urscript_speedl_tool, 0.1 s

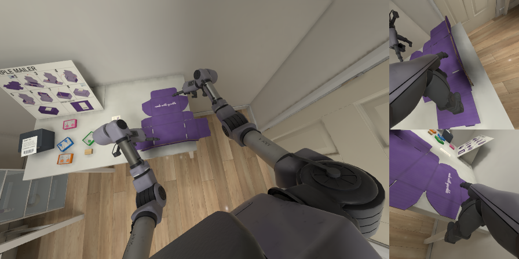R -43 755 480, -8 100 1, -99 -8 7, 60, tips 16 17 109, 30 143 97, 5 40 64, -11 38 59, -27 36 54. L -305 728 157, -21 97 -9, -90 -22 -38, 59, tips 16 -17 108, 30 -143 97, 5 -40 64, -11 -37 58, -27 -36 54. Base. Camera 1583, 0 95 32, 100 0 0

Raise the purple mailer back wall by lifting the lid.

speedl(in_tool([0.009, 0.030, 0.049, 0.00, 0.00, 0.00]), a=5) # right
rq_move(97) # right
set_thumb([0.000, 0.000, 0.000]) # right
set_index([0.000, 0.000, 0.000]) # right
set_middle([0.000, 0.000, 0.000]) # right
set_ring([0.000, 0.000, 0.000]) # right
set_little([0.000, 0.000, 0.000]) # right
speedl(in_tool([0.001, 0.005, 0.155, 0.00, 0.00, 0.00]), a=5) # left
rq_move(99) # left
set_thumb([0.000, 0.000, 0.000]) # left
set_index([0.000, 0.000, 0.000]) # left
set_middle([0.000, 0.000, 0.000]) # left
set_ring([0.000, 0.000, 0.000]) # left
set_little([0.000, 0.000, 0.000]) # left
set_base([0.000, 0.000, 0.00])
